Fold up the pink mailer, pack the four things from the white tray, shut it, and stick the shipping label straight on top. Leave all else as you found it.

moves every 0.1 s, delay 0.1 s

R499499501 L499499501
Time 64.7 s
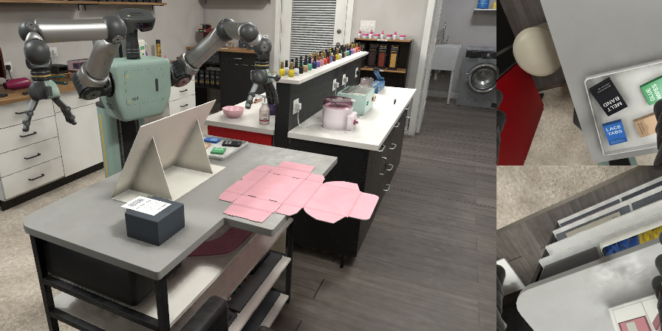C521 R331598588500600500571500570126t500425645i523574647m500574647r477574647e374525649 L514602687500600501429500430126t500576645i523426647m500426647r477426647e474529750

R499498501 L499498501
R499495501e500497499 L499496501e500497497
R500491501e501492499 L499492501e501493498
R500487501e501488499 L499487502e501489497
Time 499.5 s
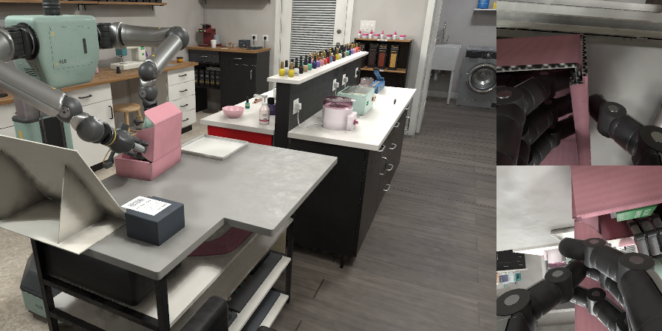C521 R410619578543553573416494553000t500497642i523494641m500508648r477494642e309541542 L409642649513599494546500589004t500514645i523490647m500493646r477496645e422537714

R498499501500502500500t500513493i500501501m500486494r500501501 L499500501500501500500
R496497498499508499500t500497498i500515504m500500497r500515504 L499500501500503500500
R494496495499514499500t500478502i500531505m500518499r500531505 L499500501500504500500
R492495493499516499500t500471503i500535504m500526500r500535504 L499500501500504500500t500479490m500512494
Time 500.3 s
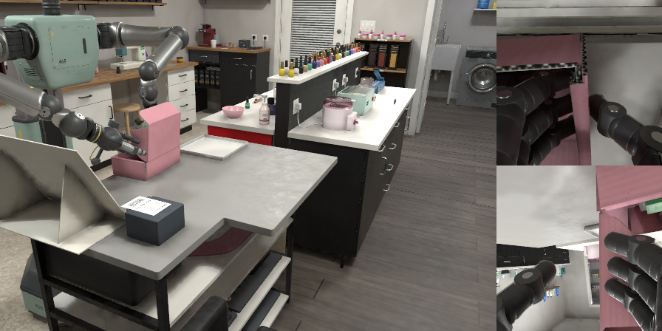C521 R406617573567553551441498580053t500465645i523534647m500535646r477534647e290542539 L408642648512599493554500584004t500514645i523490647m500493646r477496645e422536715

R493496494499516499500i500503500 L499502501499504500500
R493495494499516498500 L499505501
R494496495499513499500 L499509502500501500500
L500512502
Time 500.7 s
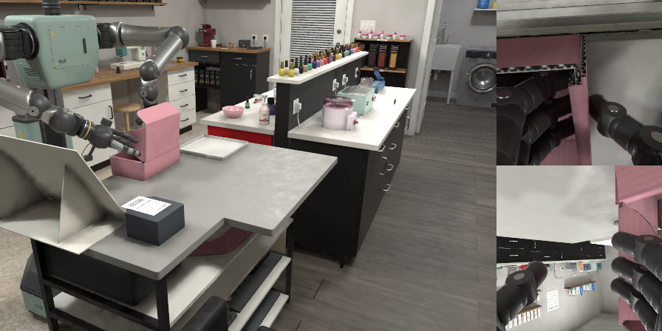C521 R404615570577553537457499590055t500463645i523536647m500536646r477535647e281543539 L408642648512599492556500583004t500514645i523490647m500493645r477496644e422537716

R500500499500502500500 L500514502t500477489i500513495m500509496r500506497
L500514502
R502500501
hold
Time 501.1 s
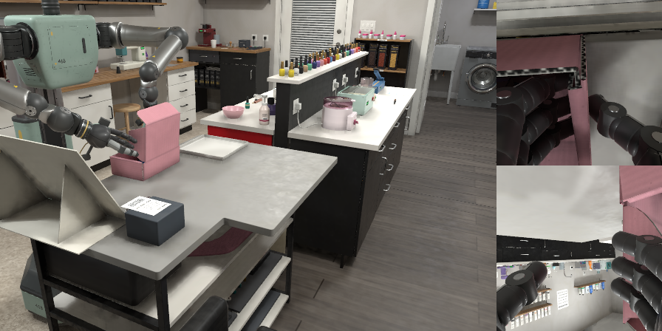C521 R404615570577553535459499591056t500463645i523536647m500536646r477535647e280543539 L409643648512599492556500583004t500514644i523490647m500493645r477496644e422537715

hold
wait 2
R501500501 L499511502
R502500501
Re504498500
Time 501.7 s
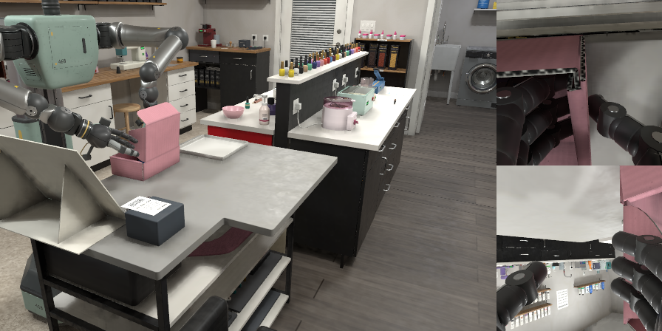C521 R404615570577553535459499591056t500463645i523536647m500536646r477535647e281543539 L409643648512599492556500583004t500514644i523490647m500493645r477496644e422538715

hold
hold
R497499512499501500500 L499512502
R495498522 L499514502
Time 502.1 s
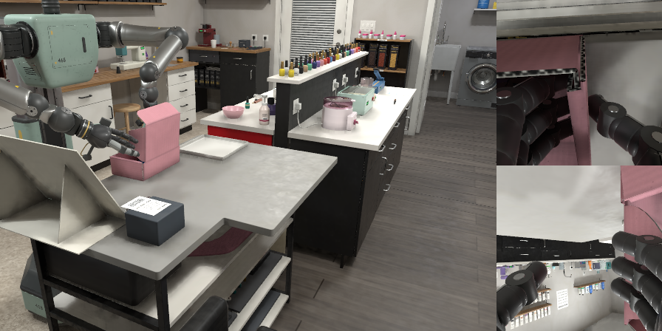C521 R404615571577553535459500591056t500463645i523536647m500536646r477535647e281542539 L409643648512599492556500583004t500514644i523490647m500493645r477496644e422537715

R497498525500497500500
R502498522500492500500
R507498520500487500500r500501500
R509499518500484500500
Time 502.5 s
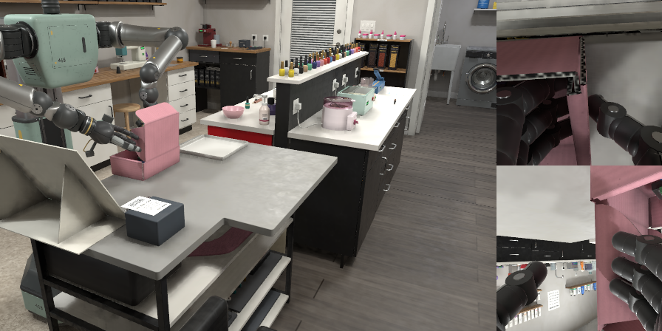C521 R404615581574553542450500587056t500463645i523536647m500536646r477533646e284543539 L409644648512599492556500583004t500514644i523489647m500493645r477496644e422538715

R511500516500484500500r500505500e528496500
R512500514500485500500e529496501 Le498506496
R514499512500485500500r500505500
R513499512500486500500
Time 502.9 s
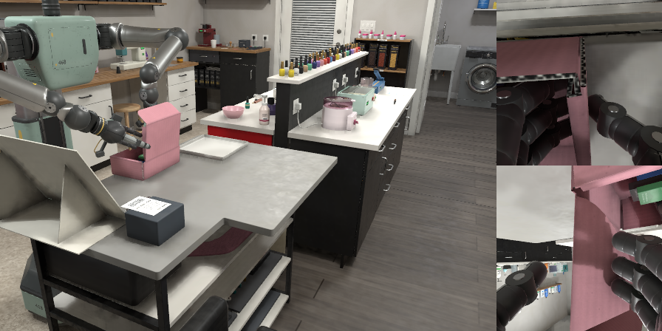C521 R409615587562552559431500573056t500463645i523536647m500536646r477537646e295542539 L409645648512599492556500583004t500514644i523489647m500493645r477496644e422538715

R508500508500492500500
hold
Rr500499501
hold
